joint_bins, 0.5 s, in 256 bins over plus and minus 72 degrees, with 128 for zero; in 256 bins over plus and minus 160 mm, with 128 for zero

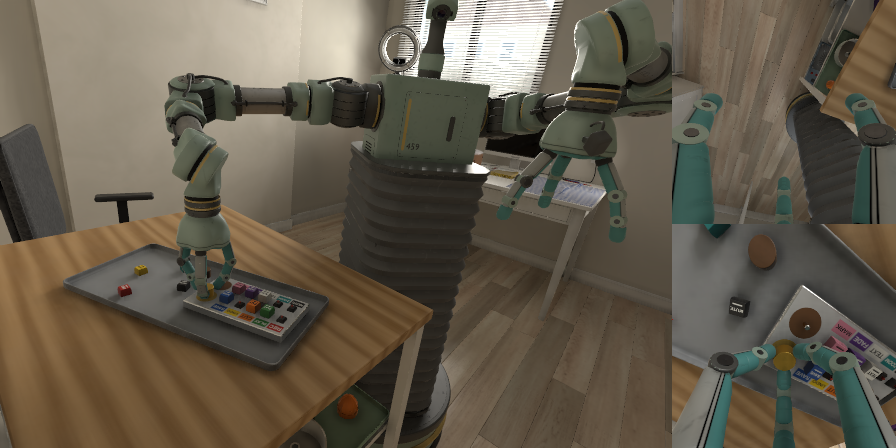R joints 75 84 -93 103 -121 87 113, 371 -514 46, 0 0 -100, 47 88 0, 25, tips 0 -20 147, 18 10 147, -18 11 147. L joints 104 13 -90 78 -117 118 -64, 535 28 275, 0 0 -100, 0 -100 0, 142, tips 0 82 147, 71 -41 147, -71 -41 147. Torso joints 343. Base. Camera 986 -390 419, -92 17 -35, 15 98 10

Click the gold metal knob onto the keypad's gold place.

128 128 128 128 128 128 128 64 128 123 128 130 129 128 126 130 128 128 128 128 128 128 128 128 255 128 128 128 128 128 128 128 128 128 128 128 128 128
